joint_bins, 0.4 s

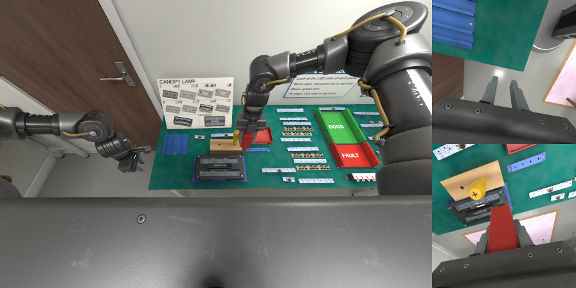R joints 97 16 -120 101 -62 20 -3, 436 -137 231, -31 2 -95, -6 -100 0, 42. L joints 80 55 -118 124 -61 -24 -116, 352 349 141, 0 0 -100, -100 -1 0, 27. Torso joints 864. Base. Camera 116 -1 781, 48 0 -88, 0 -100 0

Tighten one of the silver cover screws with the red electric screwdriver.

126 129 127 126 129 126 126 74 128 127 128 129 127 128 130 63 128 128 128 128
